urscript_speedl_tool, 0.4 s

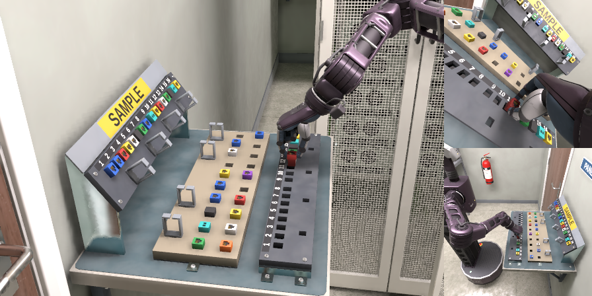R 127 537 965, 0 100 0, -98 0 20, 8, tips 13 25 105, 13 53 106, 6 38 53, -9 35 48, -18 34 43. Base. Camera 597, -2 47 88, 100 5 0

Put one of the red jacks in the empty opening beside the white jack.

speedl(in_tool([0.002, 0.002, 0.002, 0.00, 0.00, 0.00]), a=5)
rq_move(255)
set_thumb([0.000, 0.000, 0.000])
set_index([0.000, 0.000, 0.000])
set_middle([0.000, 0.000, 0.000])
set_ring([0.000, 0.000, 0.000])
set_little([-0.001, 0.002, 0.000])
set_base([0.000, 0.000, 0.000])
